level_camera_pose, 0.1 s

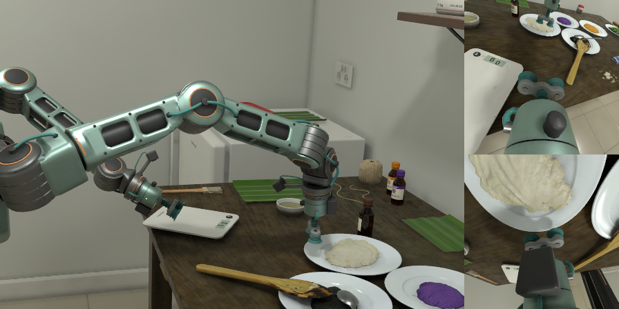R 218 580 1372, 4 100 8, 2 8 -100, 40. L -101 546 1406, 89 43 -13, -15 1 -99, 40. Camera 641, 1 27 96, 100 -4 0
R554645593504600508502508400040 L475637601589543487485501401040

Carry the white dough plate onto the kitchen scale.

R556649594489599503502504400000
